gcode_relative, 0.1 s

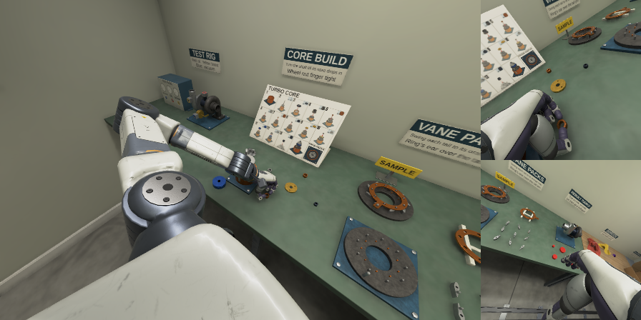R 343 -523 1175, 0 0 -100, 100 0 0, 96, tips 15 -12 123, 21 106 124, 4 106 125, -13 107 122, -28 104 102. L 398 327 865, 0 -24 -97, -100 -1 0, 9, tips 17 -26 106, 18 -57 108, 6 -43 74, -10 -40 66, -21 -39 59. Base. Head 57 43. Camera 95 69 1426, 40 61 -69, 84 -54 0

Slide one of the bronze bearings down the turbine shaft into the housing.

T2 G91 G1 X0.0 Y0.0 Z2.6 A0.0 B0.0 C0.0 S0.0
